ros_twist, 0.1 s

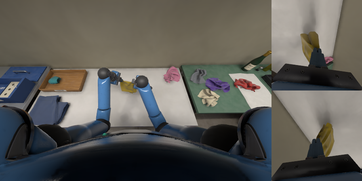R 521 -5 247, 54 13 -83, -83 27 -49, 2. L 549 126 246, 42 -29 -86, 83 -27 49, 2. Base. Head 0 60. Camera 97 0 861, 50 0 -87, 0 -100 0

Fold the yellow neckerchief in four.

right_twist: {linear: {x: 0.041, y: -0.006, z: 0.026}, angular: {x: -0.08, y: -0.18, z: 0.35}}
right_gripper: {position: 0.001}
left_twist: {linear: {x: 0.004, y: 0.005, z: 0.028}, angular: {x: -0.08, y: -0.19, z: 0.34}}
left_gripper: {position: 0.000}
cmd_vel: {linear: {x: 0.000, y: 0.000}, angular: {z: 0.00}}
head: {pan: 0.00, tilt: 0.00}
